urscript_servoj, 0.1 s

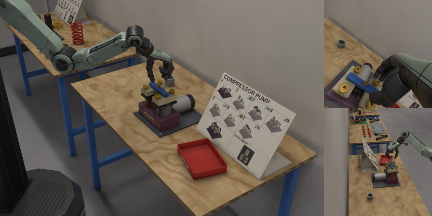R joints 0 35 84 24 -90 -36, 738 100 256, 0 0 -100, 74 67 -1, 42, tips 20 26 149, 31 87 150, 8 86 150, -14 48 80. Torso joints 747. Base. Camera 1064 -1459 1103, -17 83 -54, 98 19 -1
servoj([-0.0056, 0.6128, 1.4727, 0.4118, -1.5795, -0.6235])
rq_move(162)
set_thumb([0.020, 0.026, 0.149])
set_index([0.031, 0.087, 0.150])
set_middle([0.008, 0.086, 0.150])
set_ring([-0.014, 0.048, 0.080])
set_torso([0.747])
set_base([0.000, 0.000, 0.0000])

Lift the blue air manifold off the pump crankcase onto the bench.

servoj([-0.0415, 0.6094, 1.4793, 0.4126, -1.5740, -0.6242])
set_thumb([0.020, 0.025, 0.149])
set_index([0.031, 0.086, 0.150])
set_middle([0.008, 0.087, 0.150])
set_base([0.000, 0.000, -0.0262])
